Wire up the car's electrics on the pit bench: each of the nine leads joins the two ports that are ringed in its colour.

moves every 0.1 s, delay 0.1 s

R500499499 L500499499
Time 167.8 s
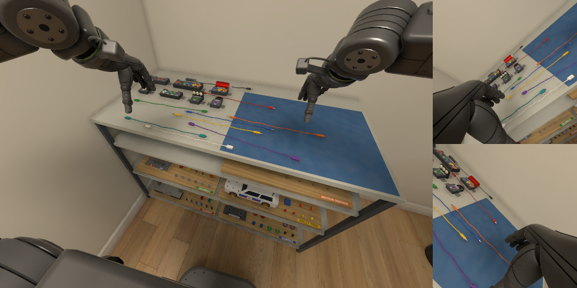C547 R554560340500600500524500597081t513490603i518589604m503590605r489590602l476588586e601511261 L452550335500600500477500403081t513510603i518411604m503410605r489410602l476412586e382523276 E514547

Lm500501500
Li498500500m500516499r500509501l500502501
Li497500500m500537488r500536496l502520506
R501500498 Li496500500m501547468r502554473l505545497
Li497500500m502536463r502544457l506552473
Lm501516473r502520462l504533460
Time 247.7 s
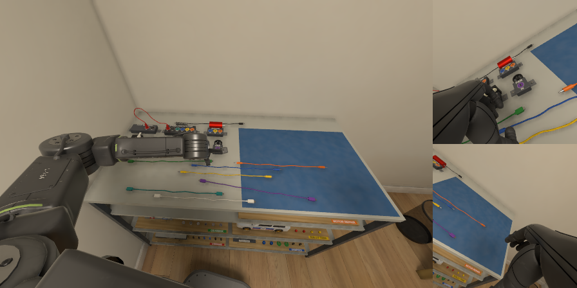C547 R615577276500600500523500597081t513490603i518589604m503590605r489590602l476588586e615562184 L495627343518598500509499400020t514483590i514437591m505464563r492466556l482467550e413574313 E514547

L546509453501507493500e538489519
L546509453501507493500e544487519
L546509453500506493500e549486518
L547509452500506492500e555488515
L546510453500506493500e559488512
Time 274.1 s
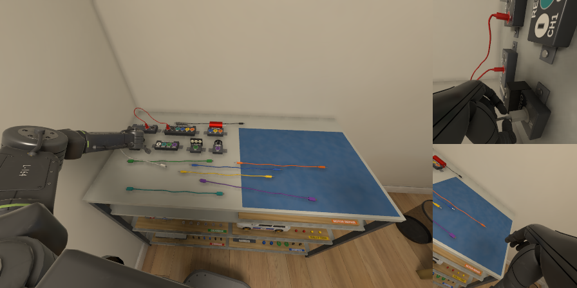C547 R616576276500600500523500597081t513490603i518589604m503590605r489590602l476588586e615562184 L391642390431571513490508401011t514477591i514444591m506464558r492466553l482467549e399565306 E514547

L504488498t501503499i500499500l500500501
L504485498t500499499i500501500r500500502
L503485498e496490498
Lt500498500e498492499
L501495499
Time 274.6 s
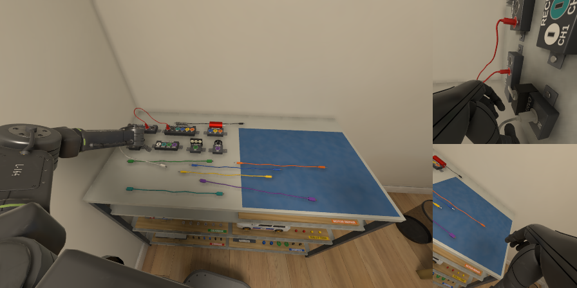C547 R615576276500600500523500597081t513490603i518589604m503590605r489590602l476588586e615562184 L393638390431571513490508401013t514479590i514443592m506464563r492466555l482467550e397562305 E514547

L500498499t500499500
hold
hold
L505487498t499504500i499497500
L511475498501500499500t499506500i499494500
L515466499502502496500
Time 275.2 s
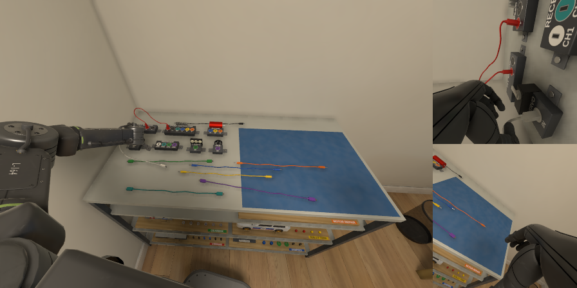C547 R615577276500600500523500597081t513490603i518589604m503590605r489590602l476588586e615562184 L394635390431571513490508401014t514479590i514442592m506464563r492466555l482467550e396560304 E514547

L513466502503504492500
L509474507505507487500
L504484511506508483500
L501491513507509481500
L500493513508510481500
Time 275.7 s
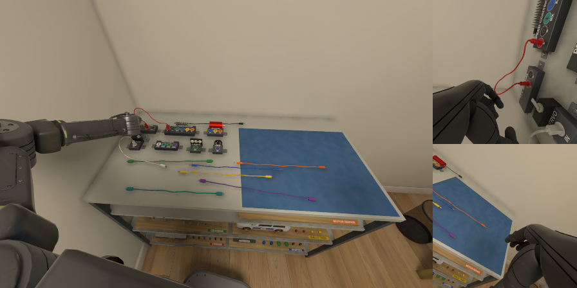C547 R615577276500600500523500597081t513490603i518589604m503590605r489590602l476588586e615562184 L399624393446581524483517403020t514483590i513437592m506464563r492466555l482467550e391557299 E514547

L499494513508510481500
L499494512508510481500
L501495510508510480500
L503496506508510480500
L507499496503508480500
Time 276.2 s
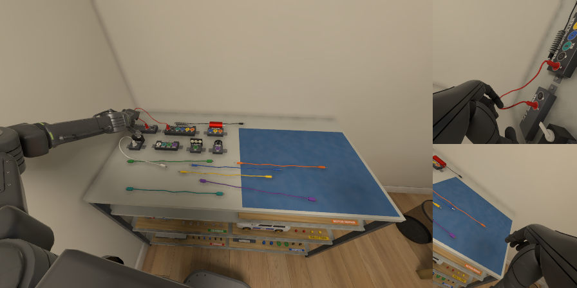C547 R615577276500600500523500597081t513490603i518589604m503590605r489590602l476588586e615562184 L400622399476589539477534409020t514483590i513437592m506464563r492466555l482467550e388559296 E514547

L512501486498505481500
L518504475492503481500
L522507466489501481500e491482491
L525509460486501481500e490483488
L525511457485501482500e489487485
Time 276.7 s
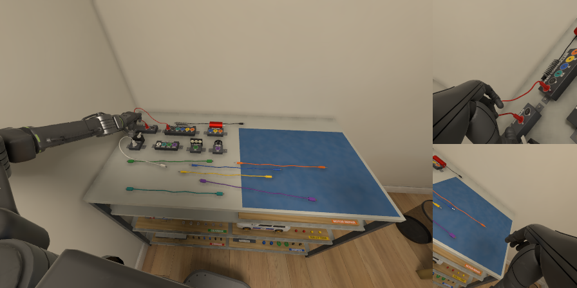C547 R616577276500600500523500597081t513490603i518589604m503590605r489590602l476588586e615562184 L408625389503595531482531407020t514483590i513437592m506464563r492466555l482467550e384555291 E514547

L526512456485501482500
L527512456485501482500e490496485
L527512455485501481500e490500484
L528512455485501481500e491504483
L528512455485501481500e492508483
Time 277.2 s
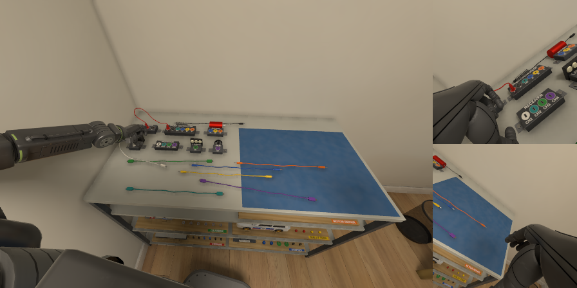C547 R616576276500600500523500597081t513490603i518589604m503590605r489590602l476588586e615562185 L420629371529595511487515402020t514483590i513437592m506464563r492466555l482467550e379553284 E514547

L528513456486501482500e493510484
L525519461487501484500
L521526468490501487500
L515532480
L510533489497500496500
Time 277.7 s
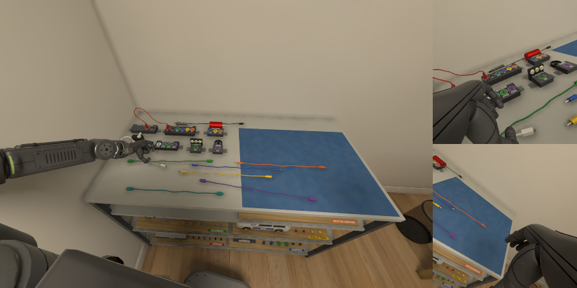C547 R616577276500600500523500597081t513490603i518589604m503590605r489590602l476588586e615562185 L430637357548588496488502401020t514483590i513437592m506464563r492466555l482467550e378558281 E514547

L505524495
hold
hold
L500500499
hold
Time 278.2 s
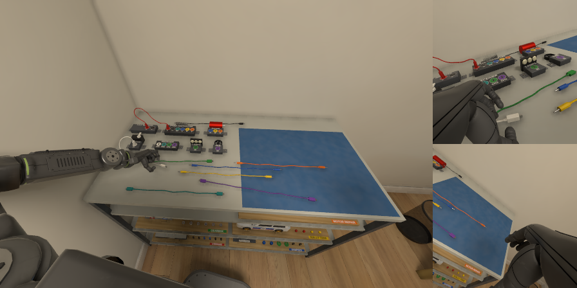C547 R616577276500600500523500597081t513490603i518589604m503590605r489590602l476588586e615562184 L432644355550587494488500401020t514483590i513437592m506464563r492466555l482467550e379561283 E514547

hold
L503508506500507500500t501495500i501505500
L505515512500513500500
L507522514500517500500i501505500
L507523513500515500500t500498500i500503500
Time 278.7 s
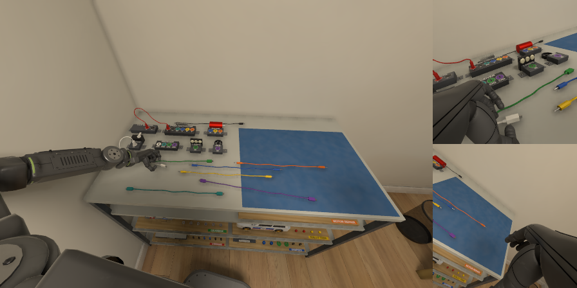C547 R616577276500600500523500597081t513490603i518589604m503590605r489590602l476588586e615562185 L433649358549587488477500403014t514479590i514442592m506464563r492466555l482467550e382568286 E514547

L505521508500510500500
L503517503t499502500i500502500
L501510500t500495498i501507497m500500498r500500499l500500499
Lt500500499i500501500m500499500r500500501l501500500
Lt500499500i500498501r500500501
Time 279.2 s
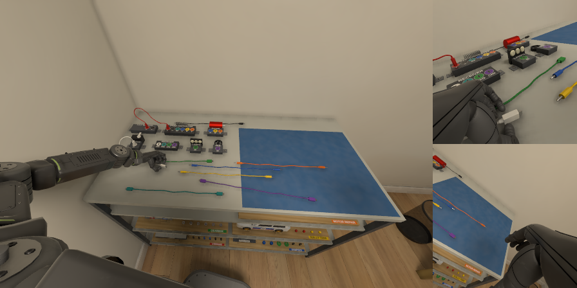C547 R615577276500600500523500597081t513490603i518589604m503590605r489590602l476588586e615562184 L434655360547587484468500405009t514477590i515447590m506464562r492466555l482467550e386574289 E514547

Lr500500501
Lt500501501i499496501
Lt500501501i499496501
Lt500496501i500504501
Li500504501
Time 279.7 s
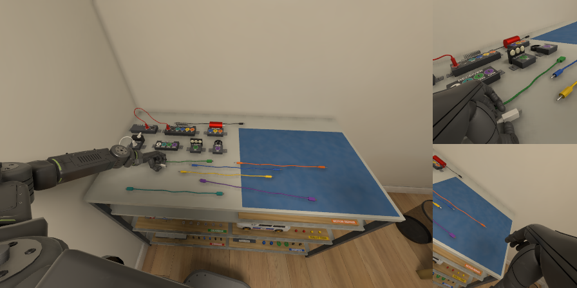C547 R616577276500600500523500597081t513490603i518589604m503590605r489590602l476588586e615562185 L434655360547587484468500405011t515477590i515444591m506463562r492466556l483467550e386574289 E514547

hold
Lt500497500i501505500
L499500498i501505500
Li501505500
Lt499498500i500505500
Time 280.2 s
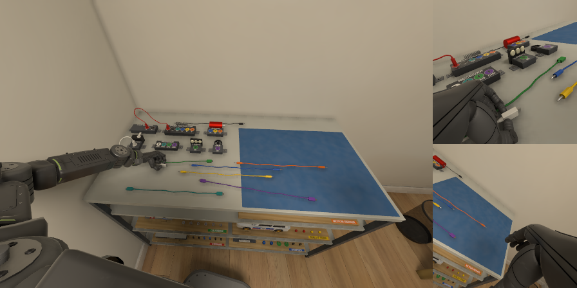C547 R616577276500600500523500597081t513490603i518589604m503590605r489590602l476588586e615562185 L434655360547587484468500405002t515472590i516452592m506463562r492466556l483467550e386574289 E514547

L500500499t499497500i500505500
L500501499t500500499i500501499
L500501499t500496498i501504497m500501498r500500498l500500499
Lt500495498i501506497m500500497l500500498
L500500499r500500497
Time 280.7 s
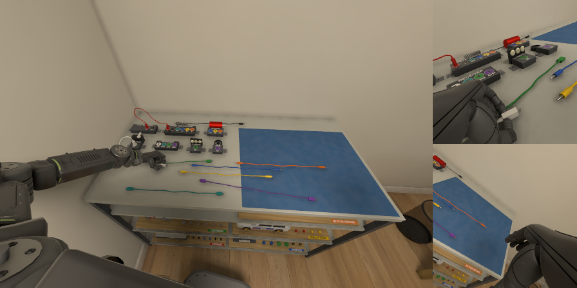C547 R616577276500600500523500597081t513490603i518589604m503590605r489590602l476588586e615562185 L434655360547587484468500405000t515471590i516454591m506463562r492466555l483467550e386574289 E514547

Li501505498m500500497l500500498
Lm500500497r500500498l500500498
Lr500500498
Lm500500497r500500498l500500498
hold
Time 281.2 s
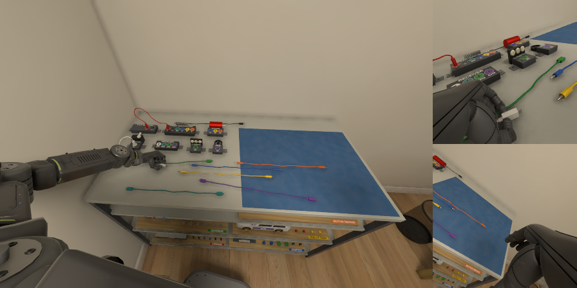C547 R616577276500600500523500597081t513490603i518589604m503590605r489590602l476588586e615562185 L434655360547587484468500405000t515471590i516454592m506463557r492466551l482467546e386574289 E514547

Lm500500498r500500498l500499498
L500498499t501494497i501506496m500499498
L500486499t501490495i502510494r500499498
L499473500501501500500t501488494i502511493l500499499
L499464503505504502500t501492497i502508496m500500499
L498463506509508505500t501493497i502507496r500499499l500499499
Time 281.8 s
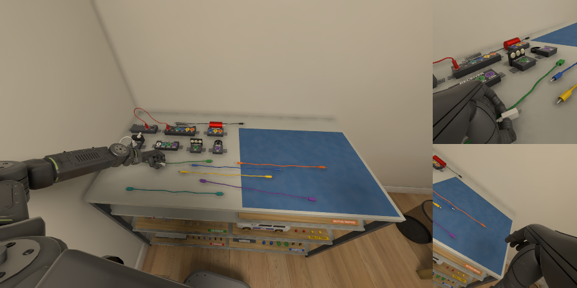C547 R616577276500600500523500597081t513490603i518589604m503590605r489590602l476588586e615562184 L434650360547587484468500405000t514471590i516454592m506462554r492466549l482465544e384570287 E514547

L497468509512511508500t501494497i501507496
L497473512514513509500r499499499l500500499
L496477513515514510500
L497478514516515510500
L497478513516515510500
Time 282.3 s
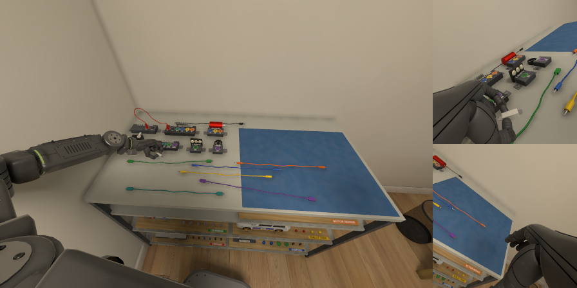C547 R616577276500600500523500597081t513490603i518589604m503590605r489590602l476588586e615562184 L433638365534594494452512413000t514470590i517454592m506462553r491464548l482465543e382566287 E514547

L497478513516514509500
L496478512516514509500
L496478513516514510500
L496479513516514510500
L496479513516514510500
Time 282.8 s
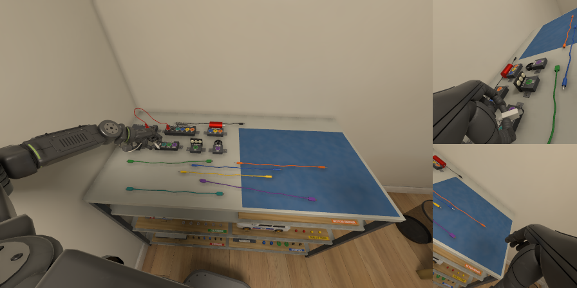C547 R616577276500600500523500597081t513490603i518589604m503590605r489590602l476588586e615562184 L431629372521597511432522430000t514470590i517454592m506462553r491464547l482465543e382564287 E514547

L496483512516514510500
L496486512516514510500
L496493512516514510500
L496499513515514510500e505502506
L496503513516514510500
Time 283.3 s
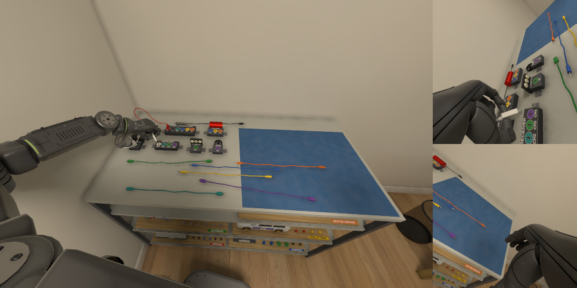C547 R616577276500600500523500597081t513490603i518589604m503590605r489590602l476588586e615562184 L429623378511595530416525452000t514470590i517454592m506462553r491464547l482465543e383565288 E514547

L496506513516515510500
L496508512516515510500
L496508512516514510500
L495508512516514510500
L495508513516514510500
